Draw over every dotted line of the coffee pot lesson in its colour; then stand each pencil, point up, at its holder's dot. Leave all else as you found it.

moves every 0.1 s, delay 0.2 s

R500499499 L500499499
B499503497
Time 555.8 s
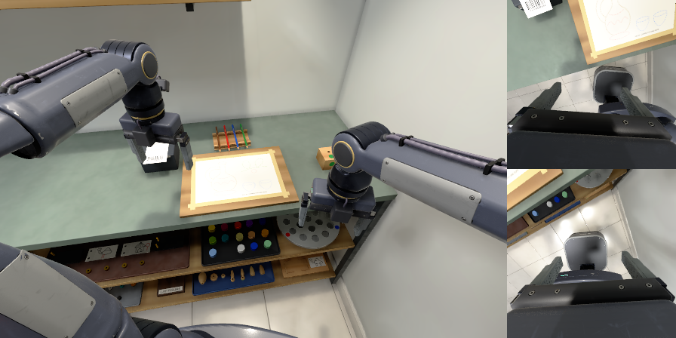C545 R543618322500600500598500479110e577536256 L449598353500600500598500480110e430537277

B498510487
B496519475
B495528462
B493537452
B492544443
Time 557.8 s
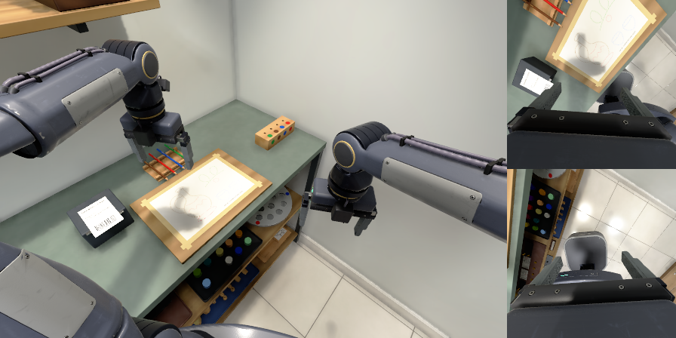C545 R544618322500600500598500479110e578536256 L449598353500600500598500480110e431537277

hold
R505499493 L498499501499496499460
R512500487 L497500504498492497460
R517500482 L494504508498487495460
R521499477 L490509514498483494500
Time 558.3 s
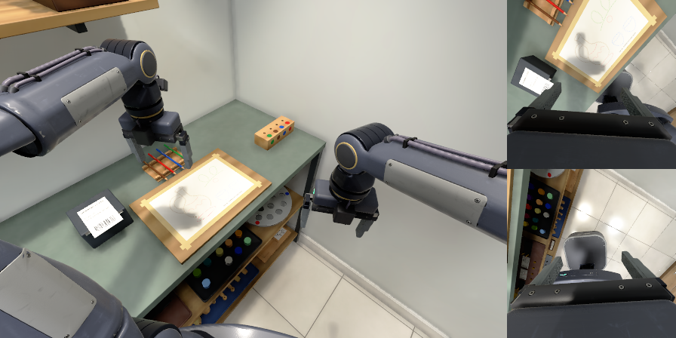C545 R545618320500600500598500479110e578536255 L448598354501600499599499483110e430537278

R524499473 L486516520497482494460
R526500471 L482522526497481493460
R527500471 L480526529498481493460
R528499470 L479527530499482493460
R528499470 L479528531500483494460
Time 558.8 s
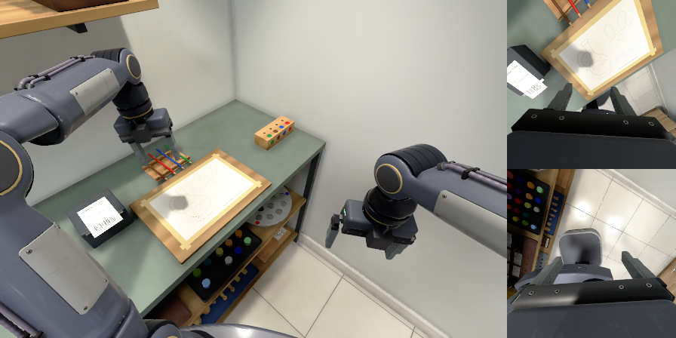C545 R557618307500600500598500479110e582536239 L441606365514599496598487516070e431539288

R527500470 L480529531500483494460
R528500470 L480531532501483493472
R527499471 L480533532501482493500
R523499474 L482534532502481493500
R520500478 L485535532503480492500
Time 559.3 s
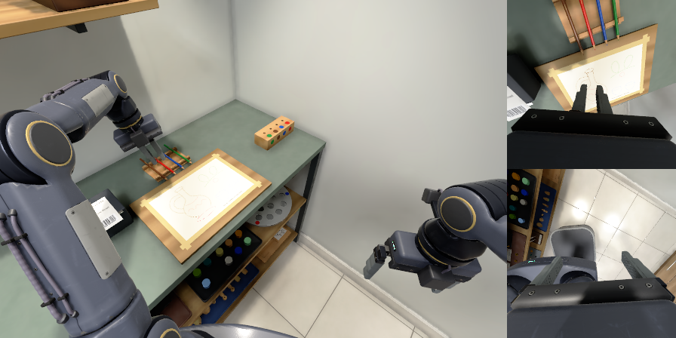C545 R572618291500600500598500479110e584540218 L430623382527596502585475547016e428548305

R515500483 L490530525503482493500
R510499489 L495523518503484495500
R505499494 L500516511502489496500
L502512506502494498500
L502506502
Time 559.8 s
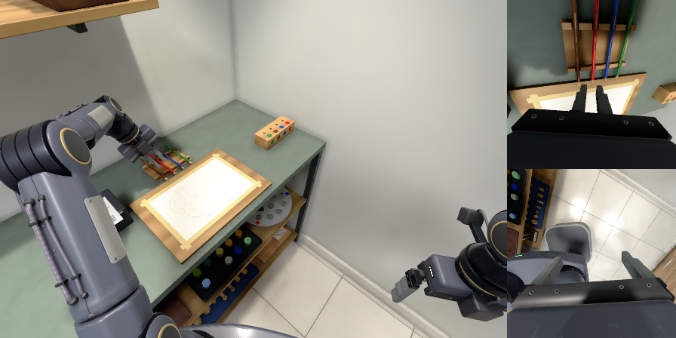C545 R581618282500600500598500479110e583545206 L424639396536592515561464570016e424559316

hold
L501498499500500500500
L500499499
hold
hold
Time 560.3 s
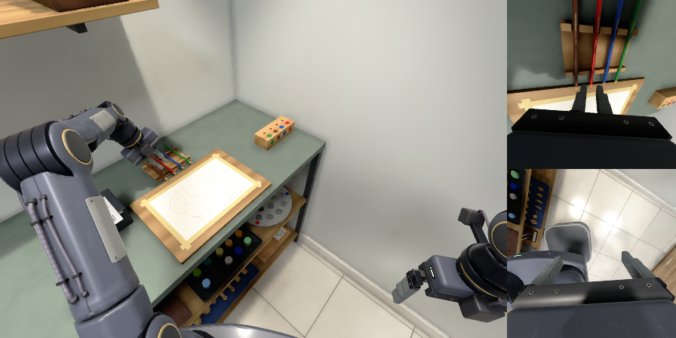C545 R581618282500600500598500479110e583545206 L425642398537591517559463572016e423560317

R501500498 L500498498
hold
R501499498
hold
hold
hold
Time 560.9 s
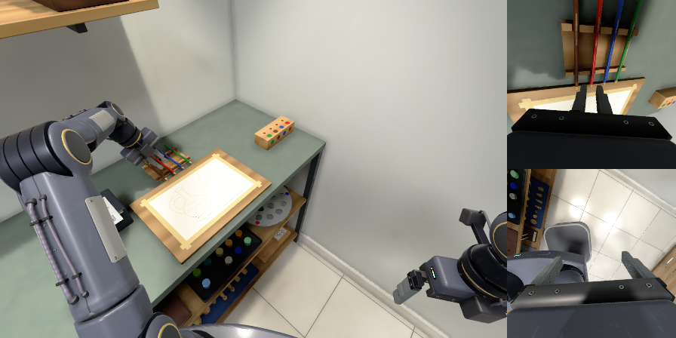C545 R581618282500600500598500479110e583545205 L424641397537591517559463572016e423560317

L505508500
L509517502
L511522503
L509521503
L507516502
L504508501
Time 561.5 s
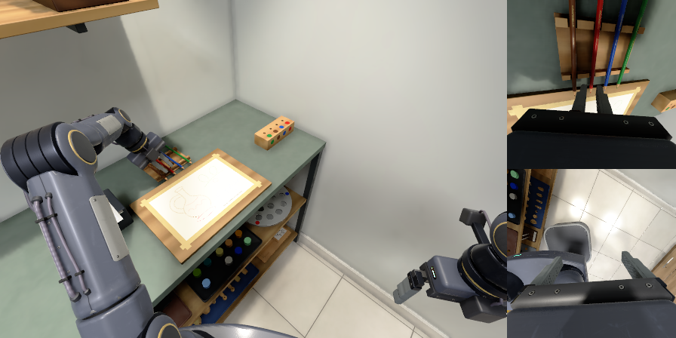C545 R581618282500600500598500479110e583545205 L427648398537591517559463572016e424562319

L502503500
hold
hold
L500498499500500500484
hold
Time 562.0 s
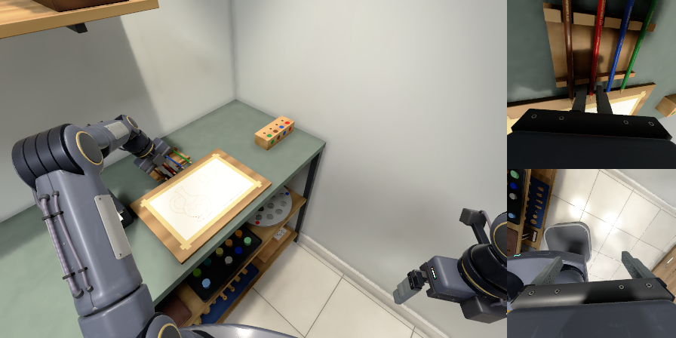C545 R581618282500600500598500479110e583545205 L430653399537591517559463572016e424564321

hold
hold
hold
hold
hold
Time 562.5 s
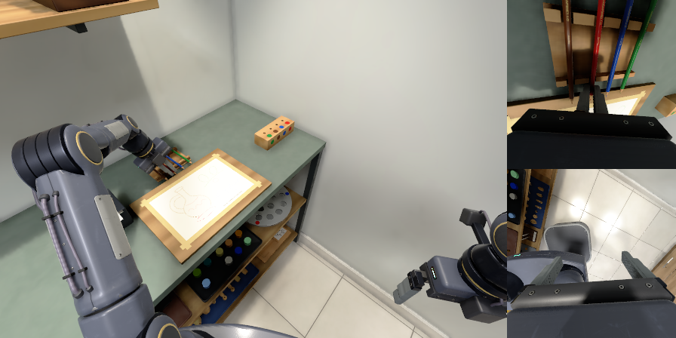C545 R581618282500600500598500479110e583545205 L429653399537591517559463572006e424564321

hold
L500492499
L500485499
L501483497500497500500
L504486495498493501500
L508486492496488501500
L512486487495484502500
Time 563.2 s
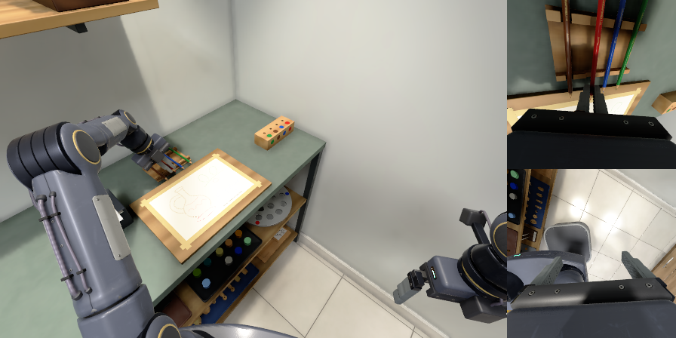C545 R581618282500600500598500479110e583545205 L430648399536591518558463573006e425562319

L518486480494481502500
L524487474493479501500
L528490470493478500500
L531493467493478500500
L535495464492478499500
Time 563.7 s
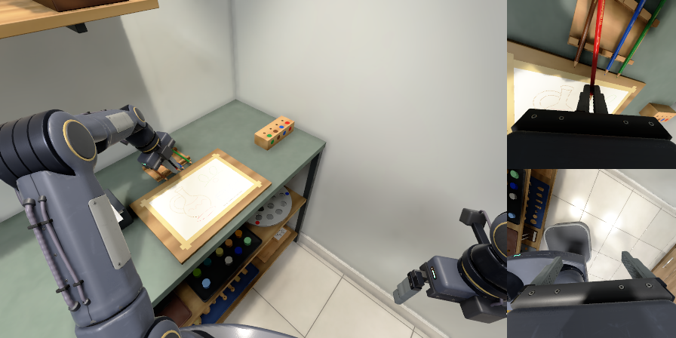C545 R581618282500600500598500479110e583545205 L438641391528594519533472590006e432551310

L535497463493478499500
L534500464493478498500
L533502466493478497500
L530506469493477497500
L526508473494478496500
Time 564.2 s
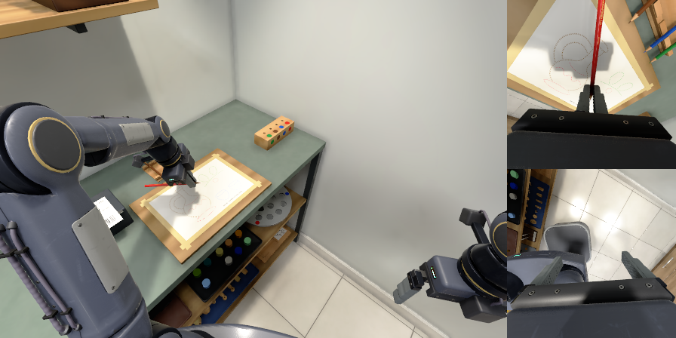C545 R581618282500600500598500479110e583545206 L456639372522596517492485598006e439540296

L521510478494479496500
L516511484495481496500
L509512491497487497500
L505512494498492497500
L502510497501496494500
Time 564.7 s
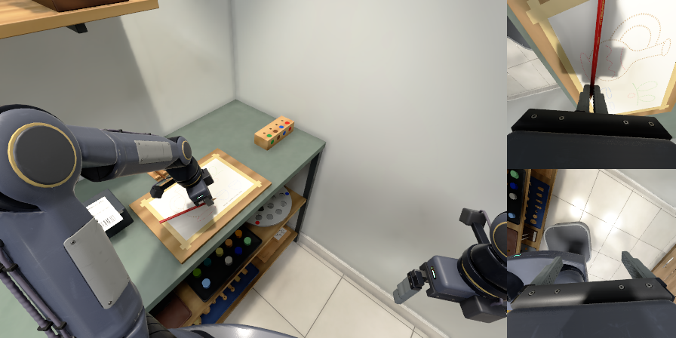C545 R581618282500600500598500479110e583545206 L469644359523596515453497588006e443538291

L501507499505499491500
L500504500508499488500
L500500500509500486500
L500499499509500486500
L500499499509500486500
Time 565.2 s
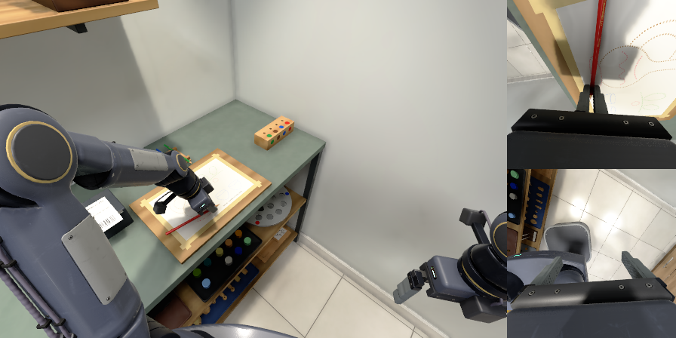C545 R581618282500600500598500479110e583545206 L471649358534592521446500584006e439539293

L501499500509500486500
L501498500509500486500
L500498500509500486500
L500499500509500486500
L500499500509500486500
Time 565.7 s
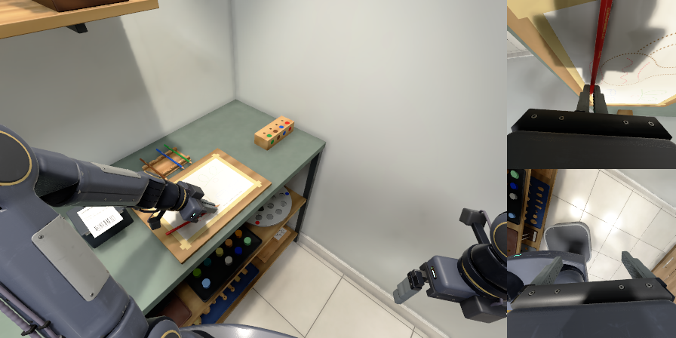C545 R581618282500600500598500479110e583545206 L471649358555576535446500584006e427542292

L501499500509500486500
L501498500510500486500
L500498500509500486500
L500499500508500488500
L500498500506500491500
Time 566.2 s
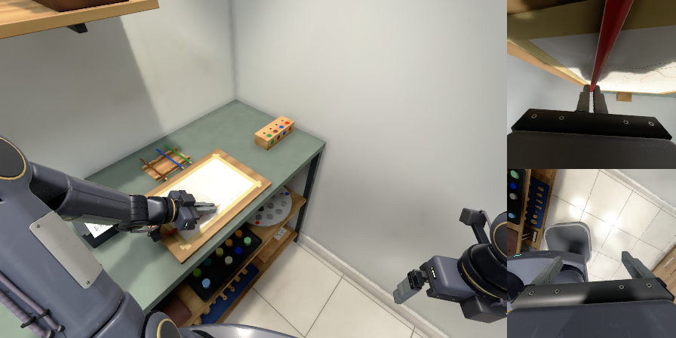C545 R581618282500600500598500479110e583545206 L471649358572553546446500584006e419548297

L500492499
L500486499501501499500
L501487498499503502500
L500491498497505505500
L500494497495509509500
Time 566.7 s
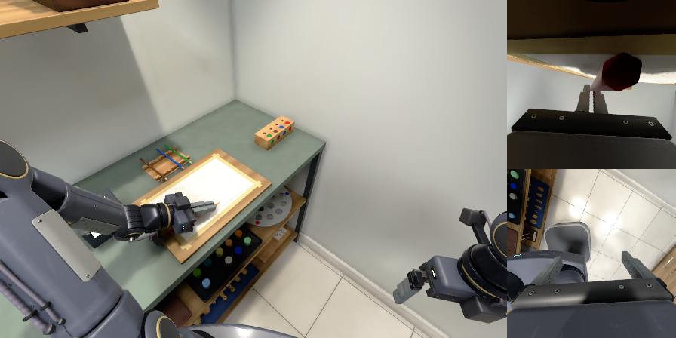C545 R581618282500600500598500479110e583545206 L471646358578539549446500584006e416551298

L500495496493512513500
L499495495493513516500
L497495495493514518500
L496495495494515519500
L495496495495515520500
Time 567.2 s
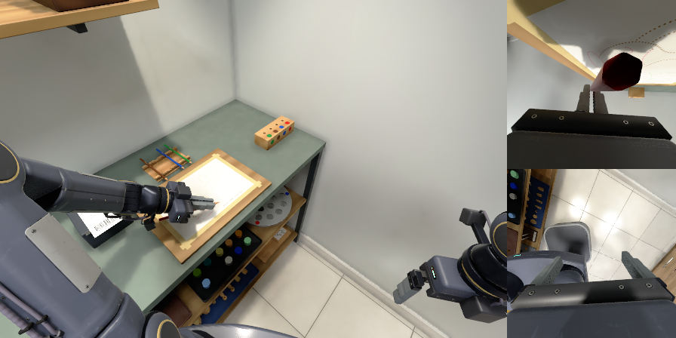C545 R581618282500600500598500479110e583545206 L471642356575558531462500593006e422545292

L495496495496515520500
L494497495497515520500
L493498495498515520500
L493498496499515520500
L493498497500515520500
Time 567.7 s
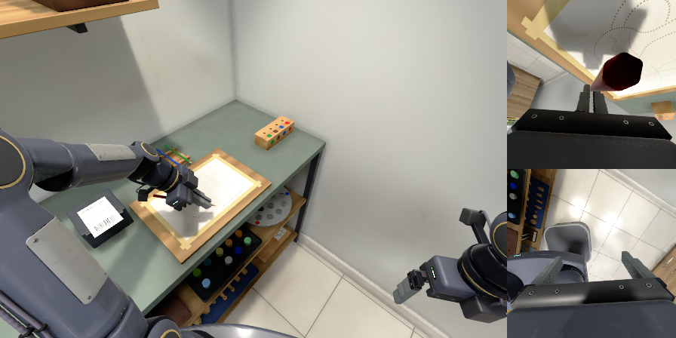C545 R581618282500600500598500479110e583545206 L468640354554584506489499599006e428541290

L492499497501515520500
L492500498503515520500
L493500499504516520500
L493500499505516520500
L493502499506515519500
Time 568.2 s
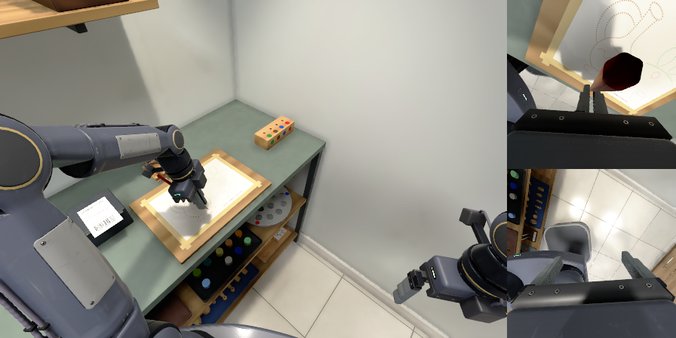C545 R581618282500600500598500479110e583545206 L464639353519598497518499598006e434540291

L493503500507515518500
L494503501508514517500
L495504501508513515500
L496504501507511513500
L497504500505508509500
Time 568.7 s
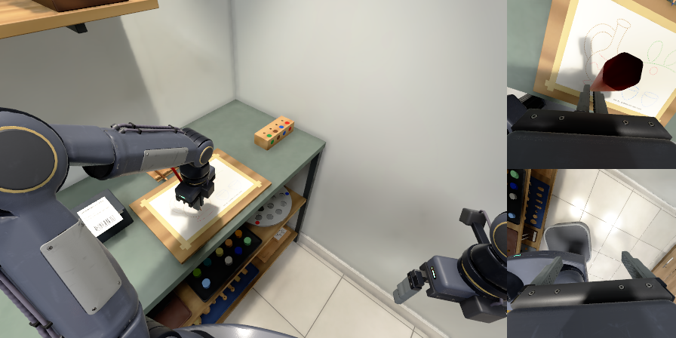C545 R581618282500600500598500479110e583545206 L461641353485598508545500589006e439538292

L498504500504505505500
hold
L499501499
hold
hold
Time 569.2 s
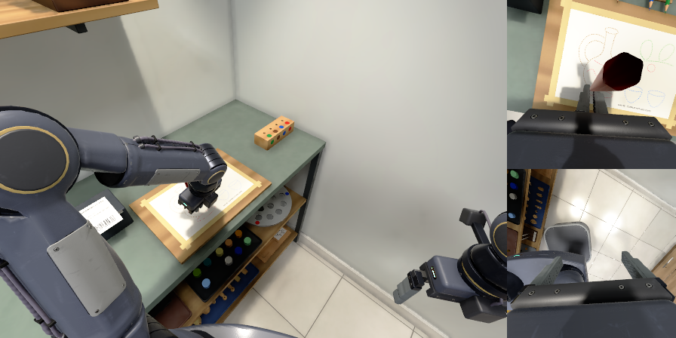C545 R581618282500600500598500479110e583545206 L460643354472594520557499582006e442538292

L499506499
L498511499
L498511500
L500507500
L500505499
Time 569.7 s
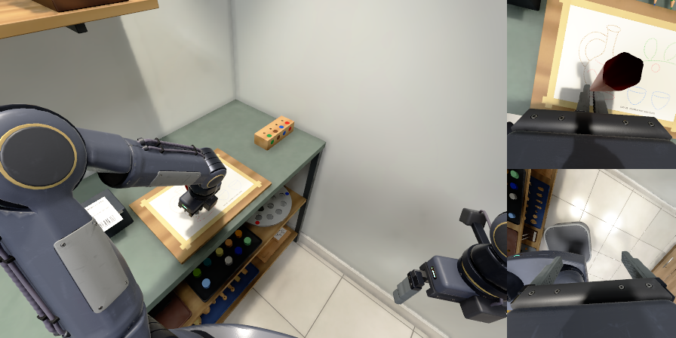C545 R581618282500600500598500479110e583545206 L459646354472594520557500582006e443539294

L500504499e499502505
Le498502504
L499502499500500500500
hold
hold
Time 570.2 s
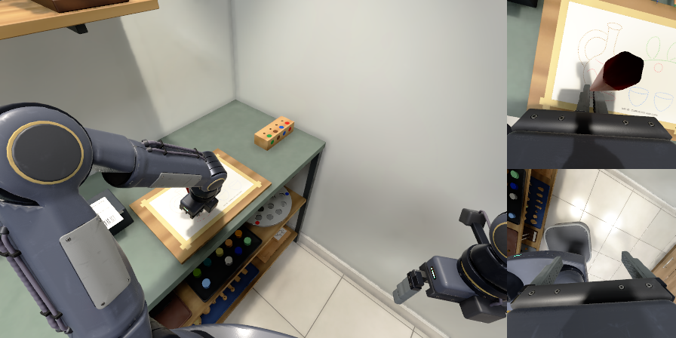C545 R581618282500600500598500479110e583545206 L459648354472594520557499582006e443539296

L500499499501500502500
L501495499503500505500
L502495498507500510500
L502498497510500514500
L503499497511500516500
L503499498510500515500
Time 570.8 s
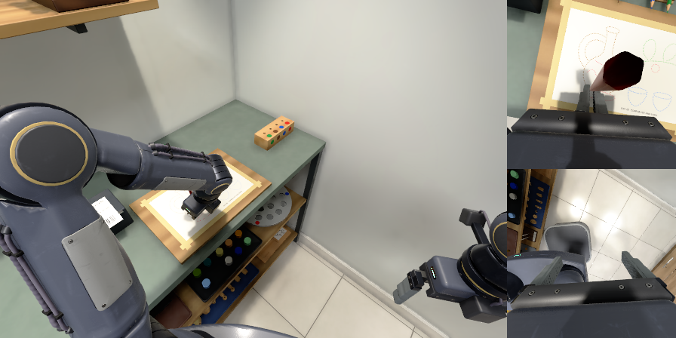C545 R581618282500600500598500479110e583545206 L460647354465590525557500582006e446539296

L502500498510499515500
L502501497510499514500
L502501498508500511500
L501501498505500507500
L500503498502500504500
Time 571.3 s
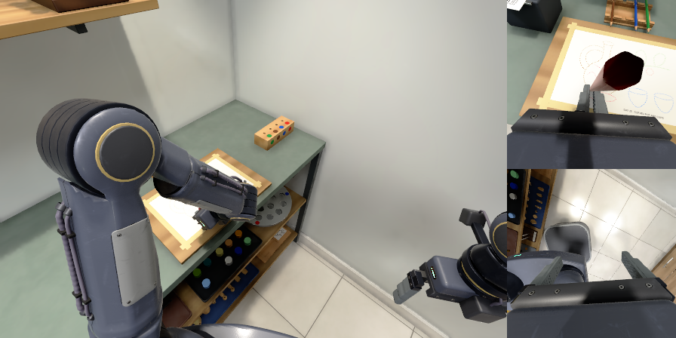C545 R581618282500600500598500479110e583545206 L461647353441570540556500583006e462541301

L499504499
L499503500
hold
L499501499500500499500
hold
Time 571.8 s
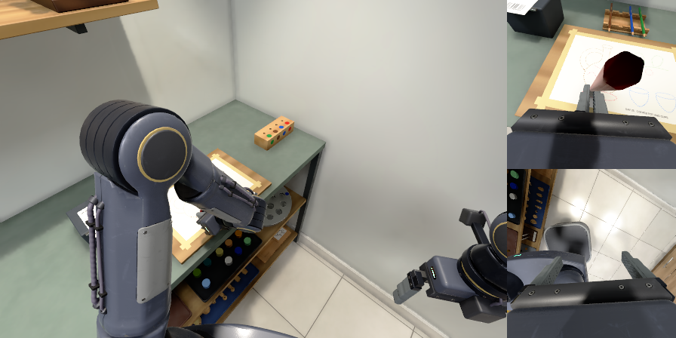C545 R581618282500600500598500479110e583545206 L461648352436564543556500583006e468543303

L500501500
L501502502
L503502504
L504502505
L504502506
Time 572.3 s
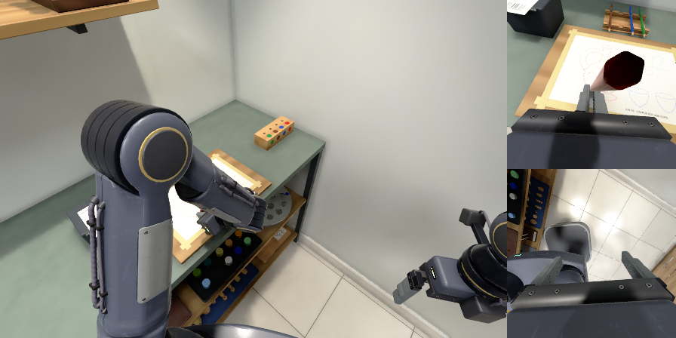C545 R581618282500600500598500479110e583545206 L462648353436563543556500583006e469543304

L504502506
L504502505
L504502505
L504502505
L504502505
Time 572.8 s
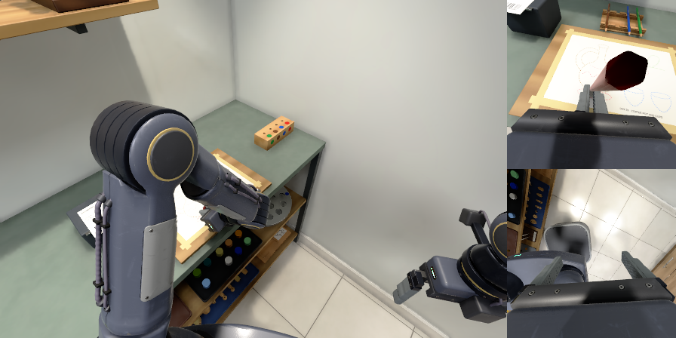C545 R581618282500600500598500479110e583545206 L463648355436563543556501583006e470544305

L504502505
L504502505
L504502505
L504502505
L504502504
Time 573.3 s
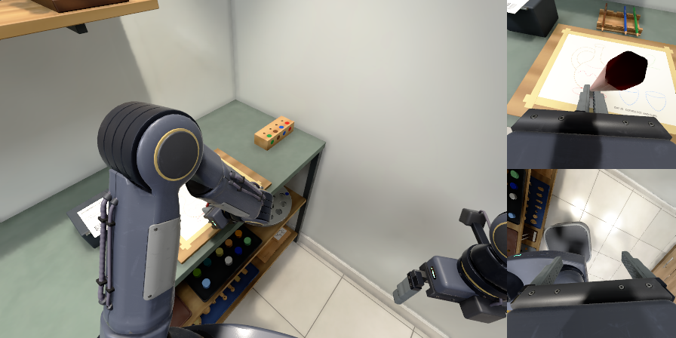C545 R581618282500600500598500479110e583545206 L465648357435563543556501583006e471545306

L504502504
L505502504
L505502504
L505502504
L505502504
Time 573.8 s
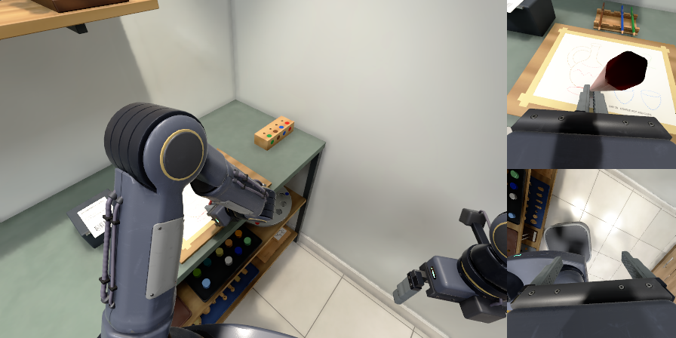C545 R581618282500600500598500479110e583545206 L467648359436563543556501583006e472546307

L506502504
L506502504
L505502504
L505502503
L506502502
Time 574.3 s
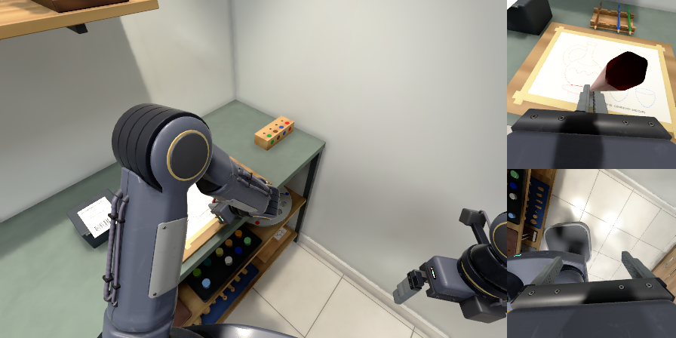C545 R581618282500600500598500479110e583545206 L470648361436563543556500583006e474546307

L506502501
L506502500
L505502499
L503502498
L501502496
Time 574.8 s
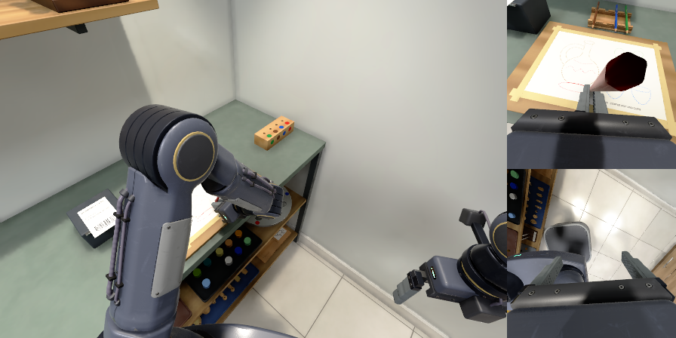C545 R581618282500600500598500479110e583545206 L472648361435563543556500583006e475547308

L500502494
L499502493
L498502493
L497502493
L496502492
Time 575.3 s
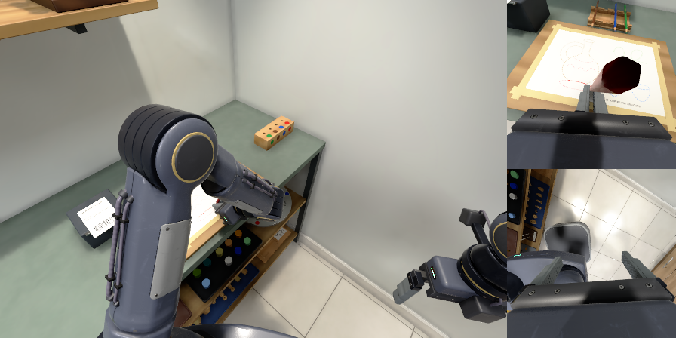C545 R581618282500600500598500479110e582545206 L472648360436563544557499582006e475547307

L495502492
L494502493
L494502493
L495501494
L496499496
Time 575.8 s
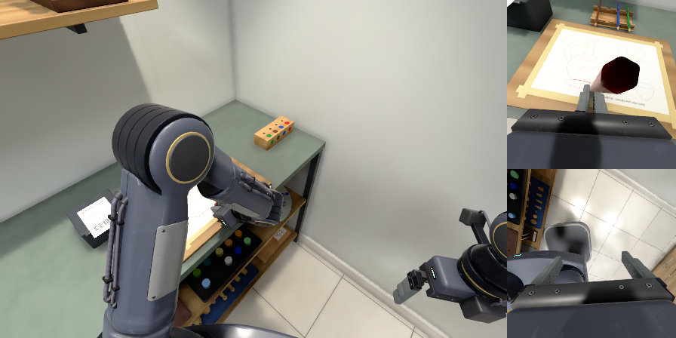C545 R581618282500600500598500479110e582545206 L471648357437563545557499582006e474546306

L495496497
L484495493
L474496489
L478499491
L489502495
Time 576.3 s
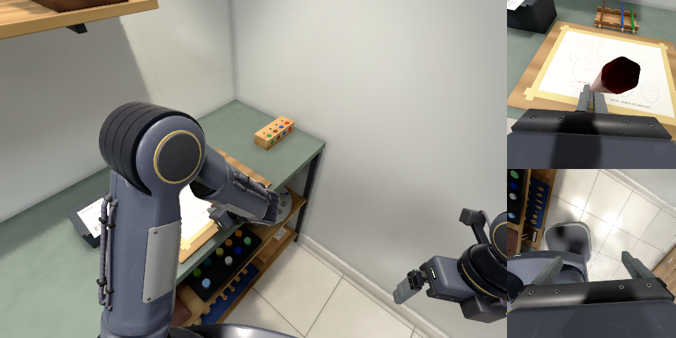C545 R581618282500600500598500479110e582545206 L468647355437564543556500583006e471544304

L496504498
L499505499
hold
hold
L498502497
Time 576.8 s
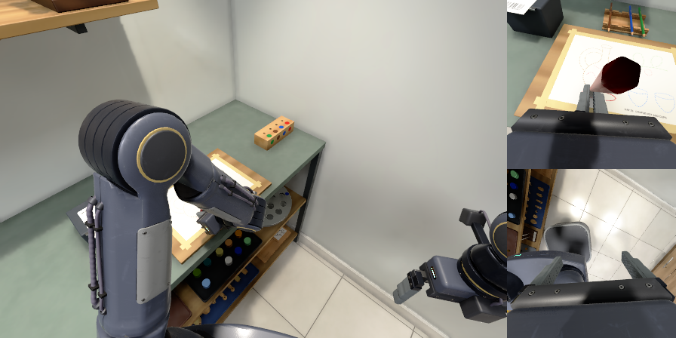C545 R581618282500600500598500479110e583545206 L462648353437564543556500583006e468543303

L497502495
L496502493
L495502493
L495502492
L495502492
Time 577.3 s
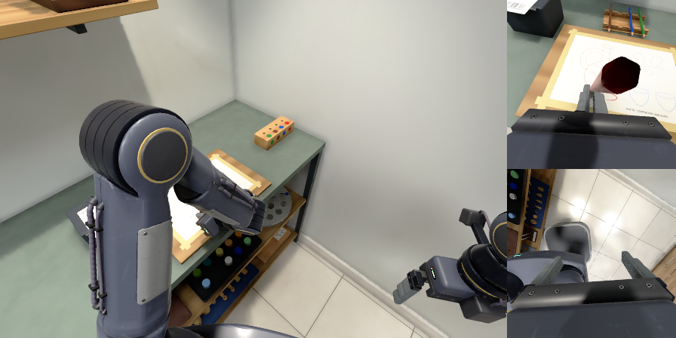C545 R581618282500600500598500479110e582545206 L461648352437563544557499582006e468543303

L497502493
L498502493
L499502493
L500502494
L502502496
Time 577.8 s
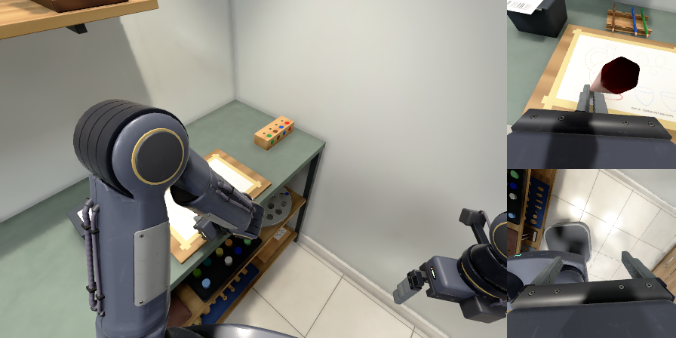C545 R581618282500600500598500479110e583545206 L460648349437563544557499582006e468542302

L503502498
L505502499
L507502500
L507502502
L507502503
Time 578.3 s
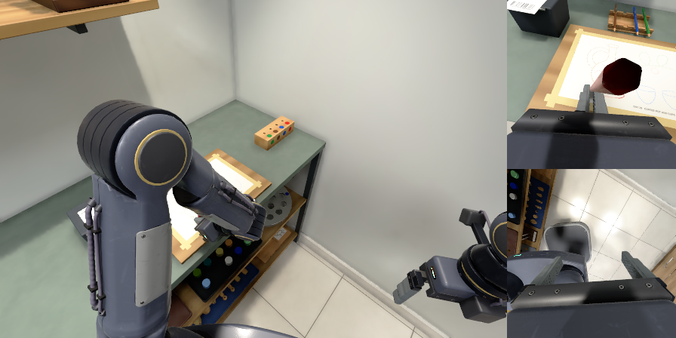C545 R581618282500600500598500479110e583545206 L461648348436563543556500583006e469542302

L506502504
L506502504
L506502504
L506502504
L506502505
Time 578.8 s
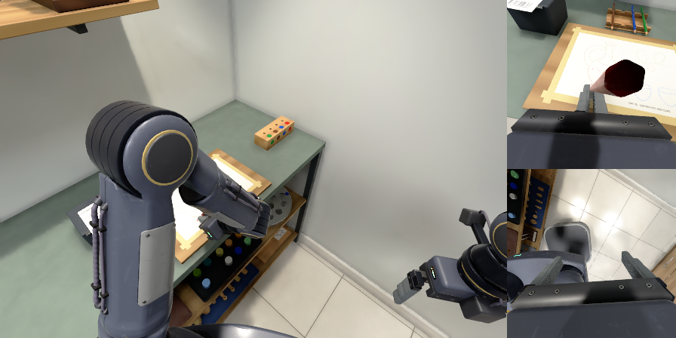C545 R581618282500600500598500479110e583545206 L463648349435563543556501583006e470543303

L506502505
L505502505
L505502505
L505502505
L505502504
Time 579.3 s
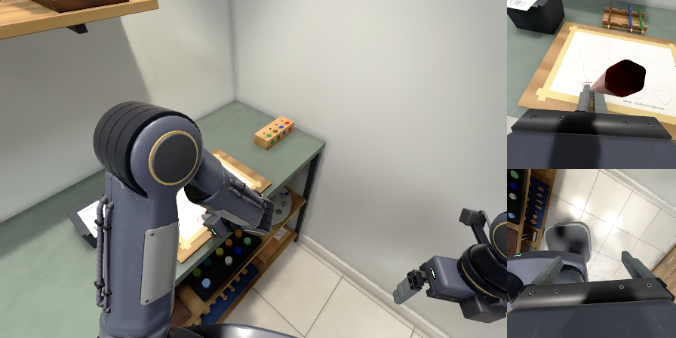C545 R581618282500600500598500479110e583545206 L466648351436563543556501583006e472544303

L505502504
L505502505
L505502506
L505502506
L504502505
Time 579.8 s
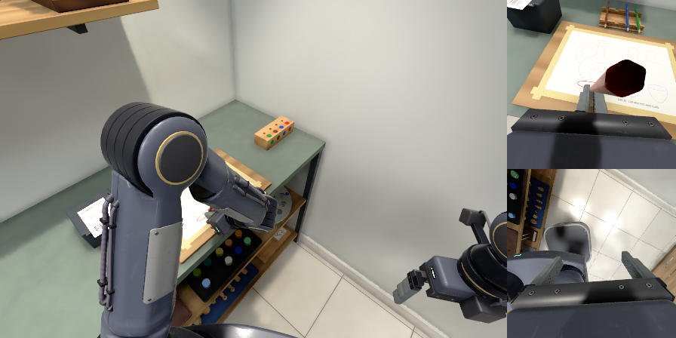C545 R581618282500600500598500479110e583545206 L468648353436563543556501583006e473544304

L504502505
L504502505
L504502506
L504502506
L504501506
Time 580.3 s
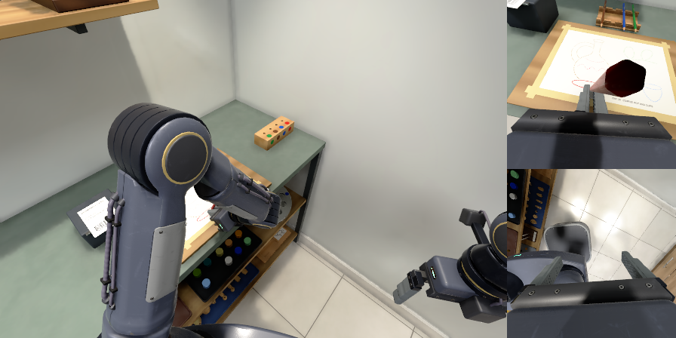C545 R581618282500600500598500479110e583545206 L470648355436563543556501583006e474545305

L502499504
L497496501
L482495498
L467496496
L460497496e473493495
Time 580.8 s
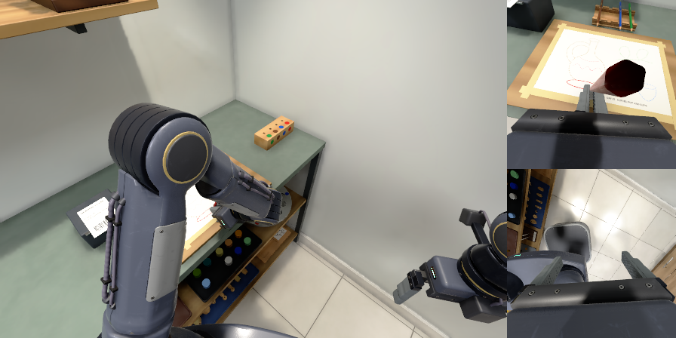C545 R581618282500600500598500479110e582545206 L470648357437564543556500583006e473545305

L461499496
L473501497
L488502498
L497504499
L499505499
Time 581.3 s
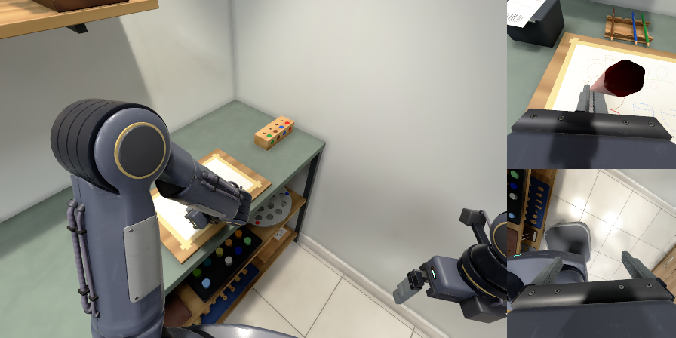C545 R581618282500600500598500479110e583545206 L453647355437564543557500582006e462542302

L500503499
hold
hold
L499502502
L499502504
